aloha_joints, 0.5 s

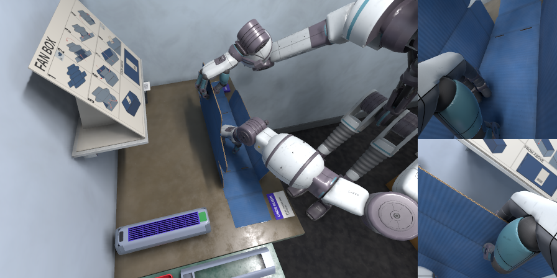R joints 46 46 -6 131 26 -102 44, 636 -368 279, 15 -6 -99, 93 -33 16, 0, tips 20 56 147, 29 73 152, 6 74 152. L joints 83 11 -83 91 57 -54 5, 605 -274 23, 0 0 -100, -28 96 0, 50, tips 21 -23 153, 30 -93 154, 6 -93 154. Torso joints 474. Base. Camera 966 204 846, -29 -54 -79, -86 51 -3
[1.444, 0.195, -1.455, 1.590, 0.994, -0.936, 0.090, 0.42, 0.021, -0.023, 0.153, 0.030, -0.093, 0.154, 0.006, -0.093, 0.154, 0.795, 0.802, -0.102, 2.292, 0.459, -1.786, 0.766, 0.00, 0.020, 0.056, 0.147, 0.029, 0.073, 0.152, 0.006, 0.074, 0.152, 0.474, 0.000, 0.000, 0.000]

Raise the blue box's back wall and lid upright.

[1.436, 0.195, -1.459, 1.580, 0.990, -0.925, 0.083, 0.41, 0.021, -0.025, 0.154, 0.030, -0.095, 0.155, 0.006, -0.094, 0.154, 0.802, 0.778, -0.142, 2.271, 0.432, -1.768, 0.770, 0.00, 0.026, 0.075, 0.140, 0.029, 0.056, 0.146, 0.006, 0.065, 0.149, 0.473, 0.000, 0.000, 0.000]
